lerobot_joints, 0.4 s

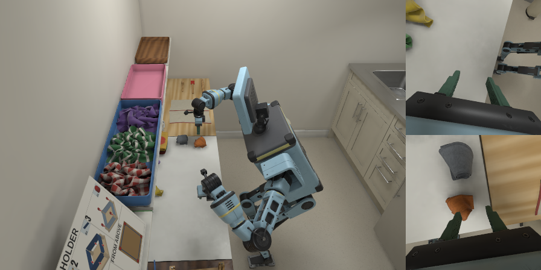R joints 129 75 -94 114 93 -91 40, 451 -395 97, 0 1 -100, -1 -100 -1, 55. L joints 88 61 -29 120 105 -102 -29, 430 271 191, 3 -42 -91, -100 -8 0, 60. Torso joints 315. Base. Camera 518 1239 1348, -5 -78 -62, -100 5 2
{"right_j1.pos": 128.9, "right_j2.pos": 75.0, "right_j3.pos": -93.9, "right_j4.pos": 113.9, "right_j5.pos": 92.5, "right_j6.pos": -90.8, "right_j7.pos": 39.5, "right_grip.pos": 50, "left_j1.pos": 88.3, "left_j2.pos": 61.4, "left_j3.pos": -29.1, "left_j4.pos": 120.3, "left_j5.pos": 104.6, "left_j6.pos": -101.9, "left_j7.pos": -29.4, "left_grip.pos": 55, "t1.pos": 315.2, "forward.pos": 0.0, "left.pos": 0.0, "turn_left.pos": 0.0}

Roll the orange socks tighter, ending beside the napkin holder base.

{"right_j1.pos": 128.9, "right_j2.pos": 75.0, "right_j3.pos": -93.9, "right_j4.pos": 113.9, "right_j5.pos": 92.6, "right_j6.pos": -90.8, "right_j7.pos": 39.5, "right_grip.pos": 45, "left_j1.pos": 88.3, "left_j2.pos": 61.4, "left_j3.pos": -29.1, "left_j4.pos": 120.3, "left_j5.pos": 104.6, "left_j6.pos": -101.9, "left_j7.pos": -29.4, "left_grip.pos": 55, "t1.pos": 315.2, "forward.pos": -0.1, "left.pos": 0.1, "turn_left.pos": 0.0}
